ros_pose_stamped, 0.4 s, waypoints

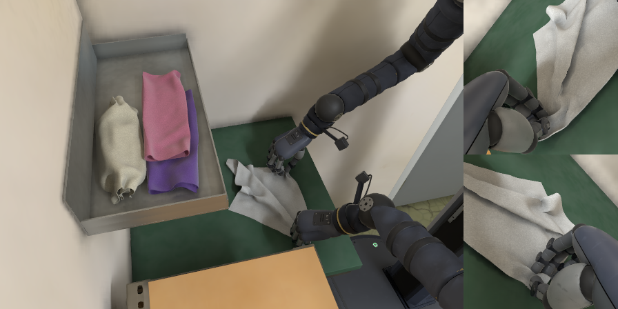R 393 -264 13, 4 0 -100, 100 8 3, 5, tips 17 42 120, 21 60 124, 4 65 124, -12 62 122, -28 64 109. L 423 -54 15, 4 -3 -100, -86 50 -5, 0, tips 15 -48 121, 17 -60 126, 5 -47 121, -13 -51 122, -28 -53 110. Camera 713 286 818, -18 -62 -76, -96 28 -1
right_pose: {position: {x: 0.3927, y: -0.2643, z: 0.0134}, orientation: {x: 0.677, y: 0.736, z: 0.011, w: 0.014}}
right_gripper: {position: 0.0051}
right_thumb: {thumb_x: 0.0168, thumb_y: 0.0423, thumb_z: 0.1201}
right_index: {index_x: 0.0210, index_y: 0.0595, index_z: 0.1235}
right_middle: {middle_x: 0.0037, middle_y: 0.0653, middle_z: 0.1242}
right_ring: {ring_x: -0.0124, ring_y: 0.0618, ring_z: 0.1217}
right_little: {little_x: -0.0278, little_y: 0.0642, little_z: 0.1091}
left_pose: {position: {x: 0.4235, y: -0.0538, z: 0.0149}, orientation: {x: -0.497, y: 0.867, z: -0.023, w: 0.012}}
left_gripper: {position: 0.0000}
left_thumb: {thumb_x: 0.0154, thumb_y: -0.0478, thumb_z: 0.1210}
left_index: {index_x: 0.0168, index_y: -0.0602, index_z: 0.1258}
left_middle: {middle_x: 0.0046, middle_y: -0.0472, middle_z: 0.1210}
left_ring: {ring_x: -0.0129, ring_y: -0.0505, ring_z: 0.1218}
left_little: {little_x: -0.0277, little_y: -0.0526, little_z: 0.1096}

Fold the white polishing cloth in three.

right_pose: {position: {x: 0.3898, y: -0.2647, z: 0.0101}, orientation: {x: 0.677, y: 0.736, z: 0.010, w: 0.012}}
right_gripper: {position: 0.0000}
right_thumb: {thumb_x: 0.0169, thumb_y: 0.0483, thumb_z: 0.1187}
right_index: {index_x: 0.0208, index_y: 0.0529, index_z: 0.1226}
right_middle: {middle_x: 0.0047, middle_y: 0.0593, middle_z: 0.1232}
right_ring: {ring_x: -0.0124, ring_y: 0.0578, ring_z: 0.1217}
right_little: {little_x: -0.0278, little_y: 0.0612, little_z: 0.1091}
left_pose: {position: {x: 0.4249, y: -0.0517, z: 0.0123}, orientation: {x: -0.499, y: 0.867, z: -0.020, w: 0.013}}
left_thumb: {thumb_x: 0.0198, thumb_y: -0.0718, thumb_z: 0.1073}
left_index: {index_x: 0.0196, index_y: -0.0375, index_z: 0.1169}
left_middle: {middle_x: 0.0048, middle_y: -0.0470, middle_z: 0.1210}
left_ring: {ring_x: -0.0129, ring_y: -0.0504, ring_z: 0.1218}
left_little: {little_x: -0.0276, little_y: -0.0526, little_z: 0.1096}
